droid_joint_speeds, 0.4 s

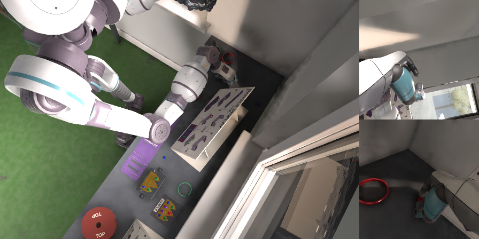R joints 48 -5 -77 79 -3 -90 86, 559 285 1, 0 0 -100, 98 -20 0, 5, tips 24 40 133, 26 76 136, 9 54 93. L joints -22 12 42 136 116 -43 39, 378 366 432, 44 -83 34, -90 -42 13, 12, tips 24 -36 133, 26 -81 135, 9 -54 93. Torso joints 548. Camera 513 -391 1420, -9 26 -96, 96 29 -1

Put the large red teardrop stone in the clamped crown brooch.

[0.00, 0.00, 0.00, 0.00, 0.00, 0.00, 0.00, 0.99, 0.000, -0.002, -0.002, 0.000, -0.005, -0.002, 0.000, 0.000, 0.000, 0.00, 0.00, 0.00, 0.00, 0.00, 0.00, 0.00, 0.90, 0.000, 0.000, 0.000, 0.000, 0.000, 0.000, 0.000, 0.000, 0.000, 0.000]
